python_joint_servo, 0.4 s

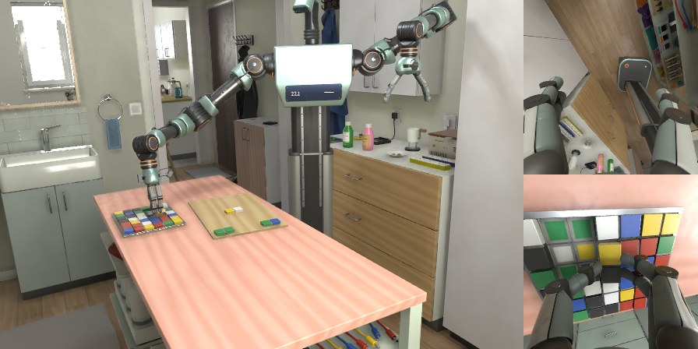R joints 11 51 62 60 -76 -53, 461 -602 42, 18 10 -98, 85 49 20, 25, tips 0 -21 146, 12 21 146, -12 21 147. L joints 13 121 139 -60 77 -48, 314 325 392, 0 0 -100, 0 -100 0, 126, tips 0 75 145, 12 -74 147, -12 -74 147. Torso joints 820. Base. Camera 1963 -128 564, -96 -5 -26, -4 100 -4
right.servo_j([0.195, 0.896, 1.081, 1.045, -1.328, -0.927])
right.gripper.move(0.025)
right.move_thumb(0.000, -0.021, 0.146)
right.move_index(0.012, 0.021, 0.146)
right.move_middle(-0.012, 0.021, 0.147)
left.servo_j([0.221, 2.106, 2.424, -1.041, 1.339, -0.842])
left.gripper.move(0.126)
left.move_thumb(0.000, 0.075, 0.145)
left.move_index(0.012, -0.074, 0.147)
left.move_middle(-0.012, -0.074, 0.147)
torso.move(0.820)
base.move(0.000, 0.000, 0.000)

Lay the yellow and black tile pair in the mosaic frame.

right.servo_j([0.207, 0.880, 1.051, 1.030, -1.316, -0.951])
right.gripper.move(0.010)
right.move_thumb(0.000, -0.011, 0.142)
right.move_index(0.012, 0.014, 0.144)
right.move_middle(-0.012, 0.012, 0.144)
left.servo_j([0.221, 2.105, 2.424, -1.041, 1.339, -0.842])
